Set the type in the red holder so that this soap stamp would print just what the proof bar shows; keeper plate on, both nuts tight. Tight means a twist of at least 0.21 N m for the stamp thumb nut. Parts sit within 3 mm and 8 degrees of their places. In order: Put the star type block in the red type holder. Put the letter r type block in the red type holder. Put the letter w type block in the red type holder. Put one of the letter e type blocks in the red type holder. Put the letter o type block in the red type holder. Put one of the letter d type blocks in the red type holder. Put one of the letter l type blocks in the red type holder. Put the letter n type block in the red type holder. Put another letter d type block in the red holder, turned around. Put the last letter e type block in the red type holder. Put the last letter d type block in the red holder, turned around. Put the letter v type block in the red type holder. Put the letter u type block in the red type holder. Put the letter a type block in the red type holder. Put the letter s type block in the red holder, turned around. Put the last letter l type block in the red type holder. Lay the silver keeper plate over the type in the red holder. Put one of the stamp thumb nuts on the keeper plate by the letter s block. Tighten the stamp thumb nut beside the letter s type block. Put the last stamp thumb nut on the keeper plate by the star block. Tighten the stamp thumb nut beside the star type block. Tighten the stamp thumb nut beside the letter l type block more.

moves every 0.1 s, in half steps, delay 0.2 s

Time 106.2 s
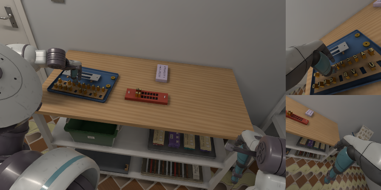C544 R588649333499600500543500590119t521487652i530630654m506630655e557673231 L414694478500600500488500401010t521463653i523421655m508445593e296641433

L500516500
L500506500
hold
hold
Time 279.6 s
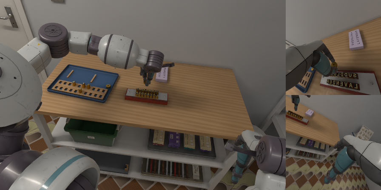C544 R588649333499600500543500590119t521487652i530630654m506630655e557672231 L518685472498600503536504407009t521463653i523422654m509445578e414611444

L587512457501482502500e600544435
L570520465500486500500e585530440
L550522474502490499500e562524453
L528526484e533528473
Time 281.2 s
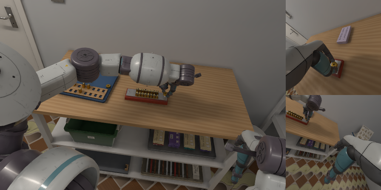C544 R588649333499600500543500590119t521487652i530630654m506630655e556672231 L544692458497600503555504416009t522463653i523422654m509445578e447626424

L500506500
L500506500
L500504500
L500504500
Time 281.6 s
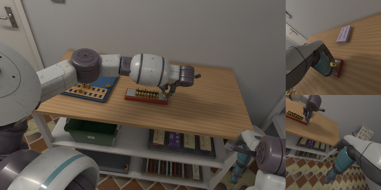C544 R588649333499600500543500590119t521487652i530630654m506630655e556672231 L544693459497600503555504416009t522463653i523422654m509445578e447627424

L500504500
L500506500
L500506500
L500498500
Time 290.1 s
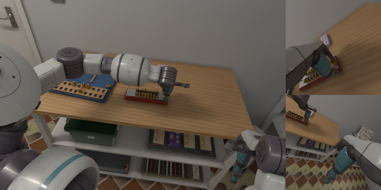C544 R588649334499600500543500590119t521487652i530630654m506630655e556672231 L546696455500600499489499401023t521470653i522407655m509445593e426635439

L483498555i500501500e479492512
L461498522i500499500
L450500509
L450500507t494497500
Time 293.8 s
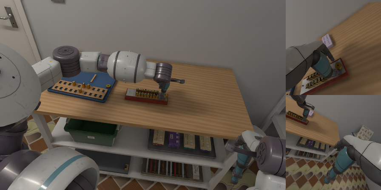C544 R588649333499600500543500590119t521487652i530630654m506630655e556672231 L539696461500600500489500401021t521471653i523414654m509445593e420635442

L552502490t501501500
L552502492t501501500
L538502529i501509499
L516500564i501509499e509498495
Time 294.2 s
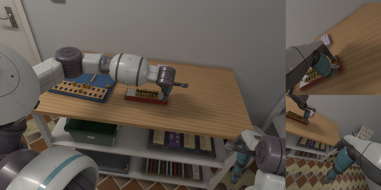C544 R587649333499600500543500590119t521487652i530630654m506630655e556672231 L544696455500600500489500401023t521469653i521407655m509445593e426635439

L484500557i500502500e481494513
L461500522i500499500
L449500512
L450500507t495497499
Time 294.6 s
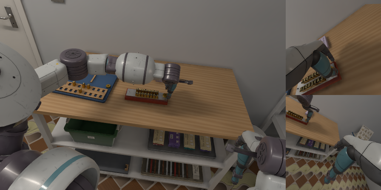C544 R588649333499600500543500590119t521487652i530630654m506630655e556672231 L549696462499600499489499401020t523471653i523416654m509445593e429635437

L463500473t494493499
L484502438t496492499e489498504
L515502446t499497500
L539500478t501500500
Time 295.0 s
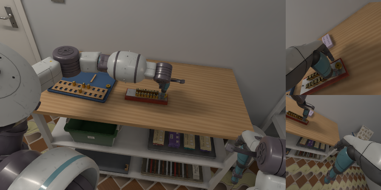C544 R588649333499600500543500590119t521487652i530630654m506630655e556672231 L539696461500600500489500401021t521472653i523414654m509445593e420635442

L552502490
L552502492i501507500
L538502529i501510499e530496483
L516500564i501509499e509496495
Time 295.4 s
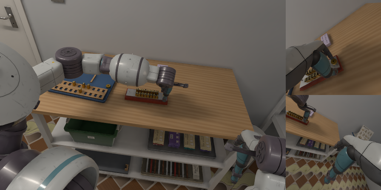C544 R587649333499600500543500590119t521487652i530630654m506630655e556672231 L544696455500600500489500401023t521469653i521407655m509445593e426635439

L484498557i500502500e479498512
L461500522i500499500e457500524
L448500510i500498500e447500529
L450502507t495497500i500498500e452500527
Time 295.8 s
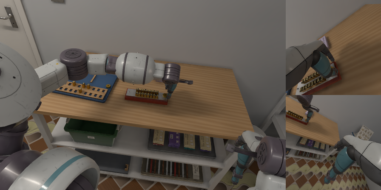C544 R588649333499600500543500590119t521487652i530630654m506630655e556672231 L549696462499600499489499401019t523471653i523416654m509445593e429635437

L463502473t494494499e468500518
L482502438t496493499e491502505
L509500448t500498499e514500493
L525502481t501500500i500502500
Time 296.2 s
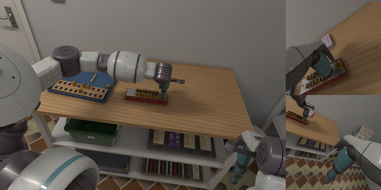C544 R588649333499600500543500590119t521487652i530630654m506630655e556673231 L539696461500600500489500401021t521471653i523414655m509445593e420635442

L523500500
Li501505499
Li501507499
Li501508499
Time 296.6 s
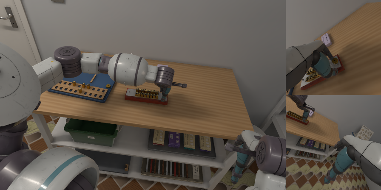C544 R588649333499600500543500590119t521487652i530630654m506630655e556672231 L542696455500600500489500401022t521470653i522408655m509445593e423635441

L509502495t501500500i501509499
L530502487i502510499
L547502490i502511498
L545502525i502513498
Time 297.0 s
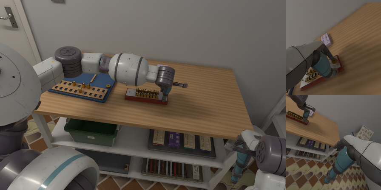C544 R588649333499600500543500590119t521487652i530630654m506630655e556672231 L542696455500600500489500401023t521470653i522409655m509445593e424635441

L521502560i501513498e512496492
L486498556i500501500
L459498523i499495501
L448500510t499500500i499493501
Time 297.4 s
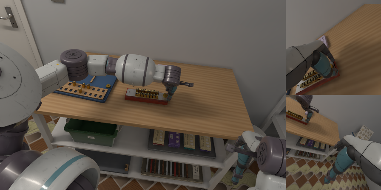C544 R588649333499600500543500590119t521487652i530630654m506630655e556672231 L550696459499600499489499401017t521470653i523420653m509445593e430635437

L450500507t494497500
L463500473t493494499e468498518
L482502438t496492499e489496506
L511500447t500498499
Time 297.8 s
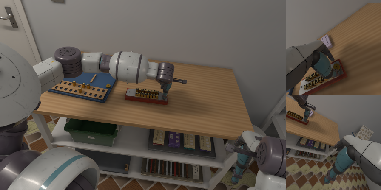C544 R588649333499600500543500590119t521487652i530630654m506630655e556672231 L541696462500600500489500401025t523476654i523415654m509445593e422635442

L526500482
L523500500
L515502499t501501501i501505500
Li501507500
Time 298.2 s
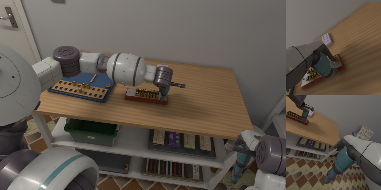C544 R588649333499600500543500590119t521487652i530630654m506630655e556672231 L540696455500600500489500401021t520469653i522409655m509445593e422635441

Li501508499
Li501509499
L509502495i501511499
L529502486
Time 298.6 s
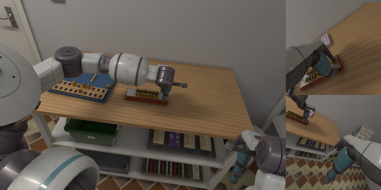C544 R588649333499600500543500590119t521487652i530630654m506630655e556672231 L542695455500600500489500401023t521470654i522408656m509445593e424635441

L547504488i502512498
L545504525i502514498
L522504562i502514497e514498491
L486500556i500502499e481494511
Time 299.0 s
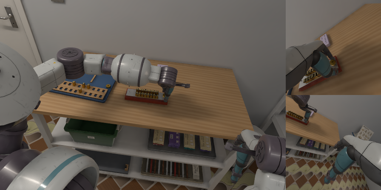C544 R587649333500600500543500590119t521487652i530630654m506630655e556672231 L546696455500600500489500401022t521470654i522409656m509445593e428635438

L459500523i499494501e456496524
L448500510i499492501e447500529
L450500509t494498499
L463502473t494494498
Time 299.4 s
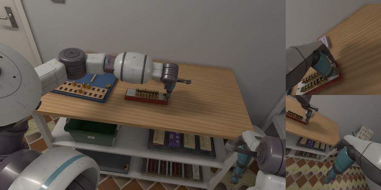C544 R588649333499600500543500590119t521487652i530630654m506630655e556672231 L546696462500600499488499401019t527472654i523419654m509445593e427635439

L482502438t496493498
L510502445t500498500i500500501e514498493
L526502478
L523502500t501501500
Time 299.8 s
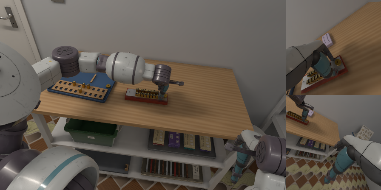C544 R587649334499600500543500590119t521487652i530630654m506630655e556672231 L539696457501600500489500401022t520470653i522410655m509445593e420636443

Lt501501500i501506499
Li501508499
Li501509498
L511502494
